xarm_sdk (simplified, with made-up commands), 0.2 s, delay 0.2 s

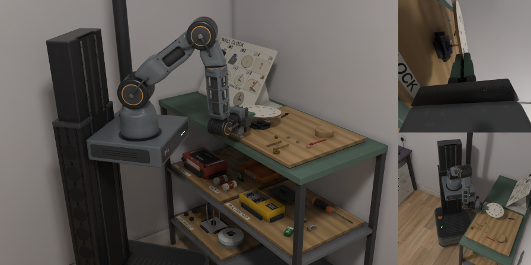R 418 227 90, 36 93 -9, 4 8 100, 4. Base. Camera 793 -1488 765, -30 87 -39, 95 31 -4
arm.set_servo_cartesian([418.2, 226.8, 89.7, 95.3, -0.5, 159.0])
arm.set_gripper_position(33)
base.move(0.0, 0.0, 0.0)

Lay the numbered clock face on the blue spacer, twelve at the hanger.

arm.set_servo_cartesian([418.2, 227.1, 78.7, 95.4, -0.5, 158.9])
arm.set_gripper_position(1)
base.move(0.2, 0.0, 0.0)
